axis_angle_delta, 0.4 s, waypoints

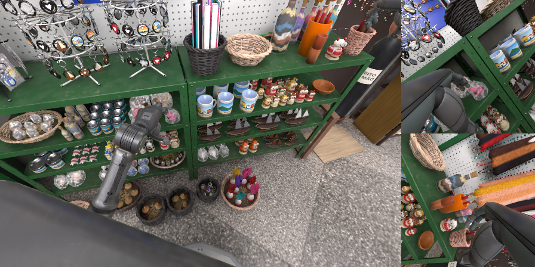R 941 -342 1042, 53 -28 -80, 68 70 21, 60, tips 17 16 148, 28 94 149, 8 95 149, -12 48 78, -25 47 71. L 579 349 709, 40 10 -91, -90 -17 -41, 100, tips 18 4 148, 29 -115 150, 8 -115 150, -12 -48 78, -26 -46 71. Camera 128 24 1300, 60 20 -78, 31 -95 0

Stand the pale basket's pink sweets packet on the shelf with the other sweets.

right rotation: 0.97 -0.24 -0.05 0.1; gripper: 6.0; thumb: 0.0 0.0 0.0; index: 0.0 0.0 0.0; middle: 0.0 0.0 0.0; little: 0.0 0.0 0.0
left position: -5.4 -2.4 2.7; rotation: -0.09 -0.96 -0.26 3.9; gripper: 10.1; thumb: 0.0 0.0 0.0; index: 0.0 0.0 0.0; middle: 0.0 0.0 0.0; ring: 0.0 0.0 0.0; little: 0.1 0.0 -0.1
